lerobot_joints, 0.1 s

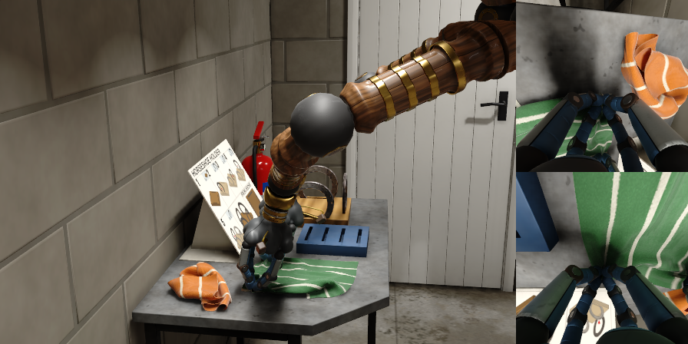R joints 40 64 -113 98 44 -68 29, 673 -119 24, 28 0 -96, 68 71 20, 7, tips 0 -13 180, 12 1 180, 0 14 180, -14 0 180. L joints 29 72 -119 96 49 -61 -50, 674 70 25, 28 0 -96, 68 71 20, 7, tips 0 12 180, 11 1 177, 0 -14 180, -15 -1 180. Torso joints 489. Base. Camera 364 1432 682, 20 -94 -26, -98 -20 -3
{"right_j1.pos": 39.8, "right_j2.pos": 64.4, "right_j3.pos": -113.0, "right_j4.pos": 97.8, "right_j5.pos": 43.7, "right_j6.pos": -67.7, "right_j7.pos": 28.6, "right_grip.pos": 4, "right_thumb_x.pos": 0.0, "right_thumb_y.pos": -12.9, "right_thumb_z.pos": 180.1, "right_index_x.pos": 12.4, "right_index_y.pos": 1.1, "right_index_z.pos": 179.8, "right_middle_x.pos": -0.2, "right_middle_y.pos": 14.1, "right_middle_z.pos": 179.8, "right_ring_x.pos": -13.7, "right_ring_y.pos": 0.1, "right_ring_z.pos": 179.9, "left_j1.pos": 29.4, "left_j2.pos": 72.5, "left_j3.pos": -119.3, "left_j4.pos": 95.6, "left_j5.pos": 49.0, "left_j6.pos": -61.4, "left_j7.pos": -50.3, "left_grip.pos": 3, "left_thumb_x.pos": 0.0, "left_thumb_y.pos": 12.1, "left_thumb_z.pos": 179.6, "left_index_x.pos": 11.0, "left_index_y.pos": 1.4, "left_index_z.pos": 177.2, "left_middle_x.pos": -0.1, "left_middle_y.pos": -14.3, "left_middle_z.pos": 179.6, "left_ring_x.pos": -15.4, "left_ring_y.pos": -1.3, "left_ring_z.pos": 179.8, "t1.pos": 489.2, "forward.pos": 0.0, "left.pos": 0.0, "turn_left.pos": 0.0}

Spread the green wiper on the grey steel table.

{"right_j1.pos": 40.0, "right_j2.pos": 64.4, "right_j3.pos": -113.0, "right_j4.pos": 97.6, "right_j5.pos": 43.8, "right_j6.pos": -67.5, "right_j7.pos": 28.2, "right_grip.pos": 30, "right_thumb_x.pos": 0.0, "right_thumb_y.pos": -47.9, "right_thumb_z.pos": 180.1, "right_index_x.pos": 48.4, "right_index_y.pos": 0.1, "right_index_z.pos": 180.7, "right_middle_x.pos": -0.3, "right_middle_y.pos": 41.1, "right_middle_z.pos": 178.8, "right_ring_x.pos": -45.7, "right_ring_y.pos": 0.1, "right_ring_z.pos": 179.9, "left_j1.pos": 29.5, "left_j2.pos": 72.5, "left_j3.pos": -119.3, "left_j4.pos": 95.3, "left_j5.pos": 49.1, "left_j6.pos": -61.1, "left_j7.pos": -50.7, "left_grip.pos": 32, "left_thumb_x.pos": 0.0, "left_thumb_y.pos": 45.1, "left_thumb_z.pos": 179.6, "left_index_x.pos": 46.0, "left_index_y.pos": 0.4, "left_index_z.pos": 179.2, "left_middle_x.pos": -0.1, "left_middle_y.pos": -47.3, "left_middle_z.pos": 179.6, "left_ring_x.pos": -43.4, "left_ring_y.pos": -0.3, "left_ring_z.pos": 178.8, "t1.pos": 489.2, "forward.pos": -0.1, "left.pos": 0.1, "turn_left.pos": 0.0}
